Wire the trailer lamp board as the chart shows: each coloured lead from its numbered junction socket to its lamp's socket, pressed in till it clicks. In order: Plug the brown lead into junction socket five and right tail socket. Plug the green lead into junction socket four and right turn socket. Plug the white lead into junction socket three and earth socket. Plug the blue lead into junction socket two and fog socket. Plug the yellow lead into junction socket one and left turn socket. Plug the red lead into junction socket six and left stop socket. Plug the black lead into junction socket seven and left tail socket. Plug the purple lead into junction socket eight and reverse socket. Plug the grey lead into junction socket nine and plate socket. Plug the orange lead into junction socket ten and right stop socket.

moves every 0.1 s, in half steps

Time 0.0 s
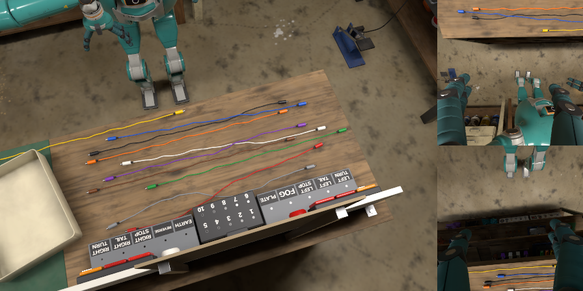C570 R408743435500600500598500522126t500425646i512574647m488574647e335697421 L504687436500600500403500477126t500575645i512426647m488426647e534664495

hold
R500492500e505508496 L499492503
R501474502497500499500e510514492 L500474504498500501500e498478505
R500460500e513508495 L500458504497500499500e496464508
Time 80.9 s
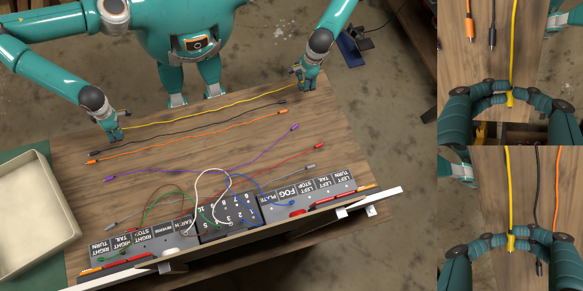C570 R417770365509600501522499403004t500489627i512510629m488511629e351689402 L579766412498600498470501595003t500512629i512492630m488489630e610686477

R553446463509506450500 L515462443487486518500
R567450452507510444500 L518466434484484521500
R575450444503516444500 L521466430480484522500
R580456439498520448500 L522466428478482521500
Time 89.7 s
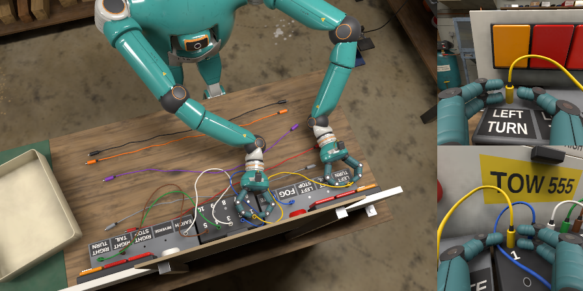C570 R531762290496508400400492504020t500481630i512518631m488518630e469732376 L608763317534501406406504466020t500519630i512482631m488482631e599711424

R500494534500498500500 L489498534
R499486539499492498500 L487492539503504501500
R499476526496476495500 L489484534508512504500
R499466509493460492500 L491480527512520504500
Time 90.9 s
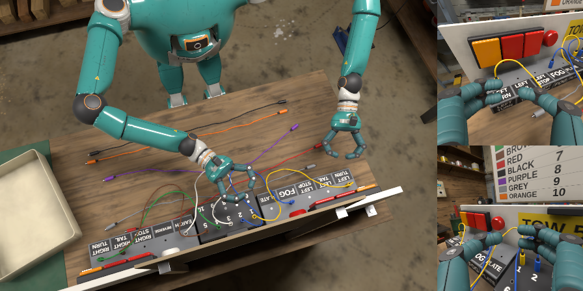C570 R524737304579495439439501421021t500480630i512519631m488519631e414710357 L600750335490542410402509515022t500520630i512481631m488481631e609689452

R435476531496454525500 L486468542530532484500
R424486530495462538500 L483470547532532482500
R416492531494470547500 L486478554530532478500
R413500535494474553500 L485486557527532475500
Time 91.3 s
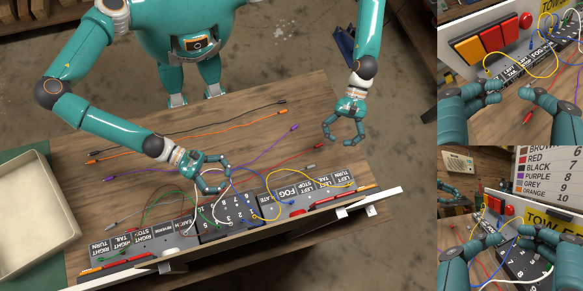C570 R507735312590518460463484409021t500480630i512519631m488519631e392700362 L596744346479563425410518540022t500520630i512481631m488481631e610685461

R414504538493476556500 L485494557524532474500
R415506542493478556500e439452542 L484500555522530473500
R416506548496478557500e448458543 L487504556521528471500e499496509
R415508553496478559500 L485506559520528469500e498490518
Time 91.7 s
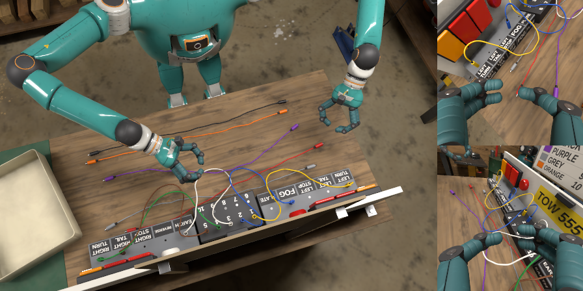C570 R489736322581552473488470405021t500480630i512519631m488519631e379689371 L593745359479579442426527562022t500520630i512481631m488481631e610683466

R415510553496480559500 L484504559519528470500
R416514548494484560500 L483504558518528468500
R416518544495488562500 L485506559519526465500
R419520541494492560500 L485504557517524466500
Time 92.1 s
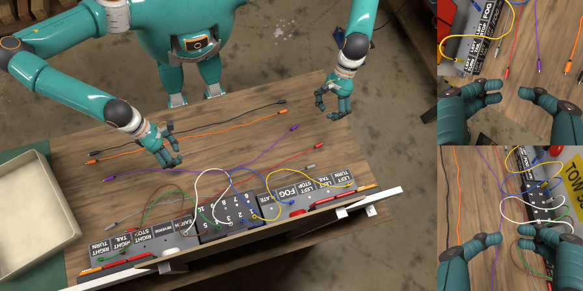C570 R471740333555581478513466407021t500480630i512519631m488519631e373681378 L590746372490589456448533579022t500520630i512481631m488481631e609682470

R423522539493498560500 L485502552515520467500
R430522536491500557500 L488502547513518467500
R445518529490502548500e515474501 L489504540511516472500
R455516523489504540500 L491504533509512478500
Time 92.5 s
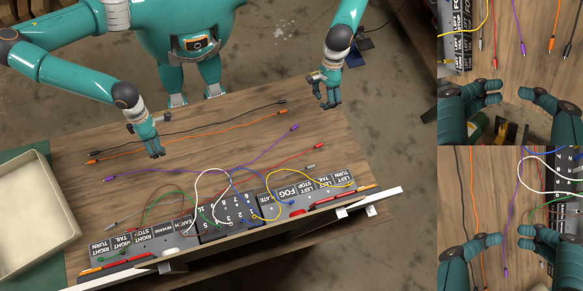C570 R456745341522593472525467409021t500480630i512519631m488519631e373676380 L588747382505593465467535588022t500520630i512481631m488481631e609682473

R468512518491504529500 L494502524507508485500
R478506515492502520500 L495500515505506490500
R488504509 L496500508504504494500
hold
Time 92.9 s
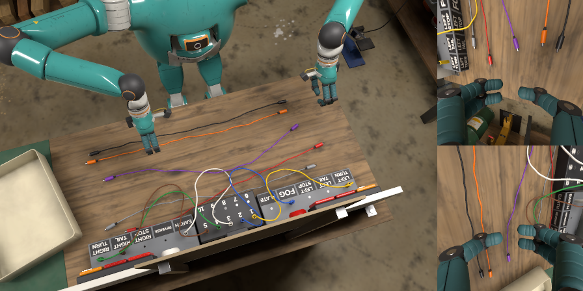C570 R452747344510594467528466410021t500480630i512519631m488519631e375674380 L587747385510594467473534590022t500520630i512481631m488481631e609682473

hold
hold
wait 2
B499496500
B499488501
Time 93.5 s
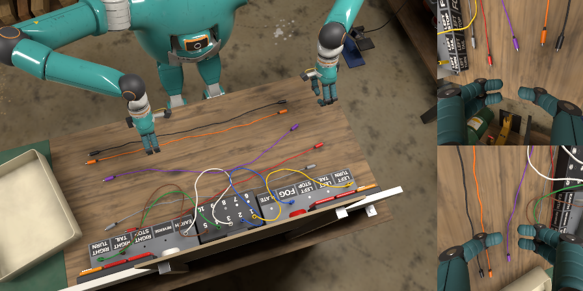C570 R452747343510594468528466410021t500480630i512519631m488519631e375674380 L587747385510594467473534590022t500520630i512481631m488481631e609682473

B499480502
B499474502
B498470502
B498469503
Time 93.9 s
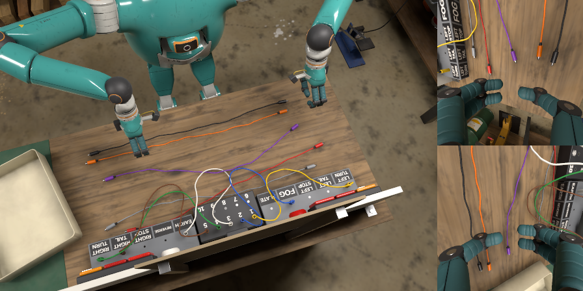C570 R442747341510594468529466410021t500480630i512519631m488519631e365674377 L577747383510594468472534590022t500520630i512481631m488481631e599682471

B498470503
B498473502
B498478502
B499484501
